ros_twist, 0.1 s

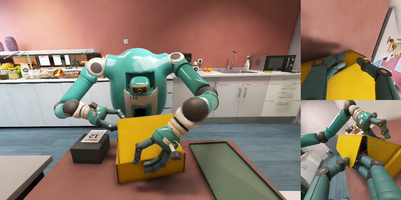R 379 -100 955, 32 92 -23, 79 -40 -47, 0, tips 0 -11 145, 12 9 147, -12 2 145. L 547 -44 892, -5 -67 -74, 4 -74 67, 26, tips 0 22 146, 12 -21 147, -12 -21 146. Base. Camera 889 -68 1212, -94 15 -31, 17 99 -3

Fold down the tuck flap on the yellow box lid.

right_twist: {linear: {x: -0.021, y: 0.003, z: 0.008}, angular: {x: 0.24, y: 0.27, z: -0.08}}
right_gripper: {position: 0.000}
right_thumb: {thumb_x: 0.000, thumb_y: 0.000, thumb_z: 0.000}
right_index: {index_x: 0.000, index_y: 0.000, index_z: 0.000}
right_middle: {middle_x: 0.000, middle_y: 0.000, middle_z: 0.000}
left_twist: {linear: {x: 0.000, y: 0.000, z: 0.000}, angular: {x: 0.00, y: 0.00, z: 0.00}}
left_gripper: {position: 0.026}
left_thumb: {thumb_x: 0.000, thumb_y: 0.000, thumb_z: 0.000}
left_index: {index_x: 0.000, index_y: 0.000, index_z: 0.000}
left_middle: {middle_x: 0.000, middle_y: 0.000, middle_z: 0.000}
cmd_vel: {linear: {x: 0.000, y: 0.000}, angular: {z: 0.00}}
